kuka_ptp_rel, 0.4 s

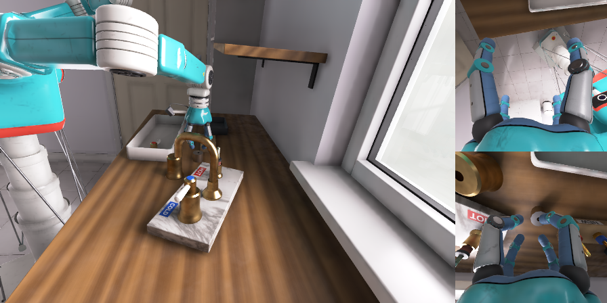R joints 70 83 -78 103 93 -74 23, 442 -418 74, 0 0 -100, 98 22 0, 39, tips 0 -25 123, 26 0 123, 0 27 123, -26 0 123. L joints 108 42 -70 95 -68 98 -11, 413 74 298, 0 0 -100, 0 -100 0, 126, tips 0 73 123, 73 0 123, 0 -73 123, -73 0 123. Torso joints 403. Base. Camera 46 -966 379, 63 64 -44, 74 -67 9

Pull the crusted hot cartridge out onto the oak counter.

R: PTP_REL {A1 -0.82, A2 14.43, A3 2.55, A4 5.66, A5 5.53, A6 -1.72, A7 -4.94}
R: GRIP(25.7)
R: SET_thumb({thumb_x 0.0, thumb_y 3.9, thumb_z -1.1})
R: SET_index({index_x -5.4, index_y 0.0, index_z -2.1})
R: SET_middle({middle_x 0.0, middle_y -4.9, middle_z -1.0})
R: SET_ring({ring_x 5.6, ring_y 0.0, ring_z -2.1})
L: PTP_REL {A1 -0.03, A2 0.01, A3 -0.01, A4 -0.05, A5 -0.01, A6 0.00, A7 -0.06}
